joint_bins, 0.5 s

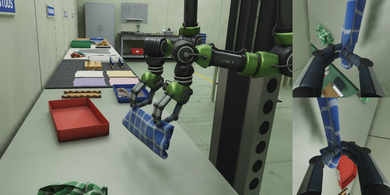R joints -30 -17 115 2 -102 31, 389 -86 1002, 59 -1 -81, 81 0 59, 0, tips 0 -9 144, 12 7 147, -12 7 147. L joints -27 -18 116 2 -102 27, 393 102 1003, 59 0 -81, -81 1 -59, 0, tips 0 8 144, 12 -5 147, -12 -6 146. Torso joints 840. Base. Camera 814 765 1316, -46 -84 -29, -88 47 4

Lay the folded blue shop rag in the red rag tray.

136 141 126 123 122 119 0 128 128 128 128 128 128 128 128 128 135 140 127 123 125 120 0 128 128 128 128 128 128 128 128 128 128 128 128 128
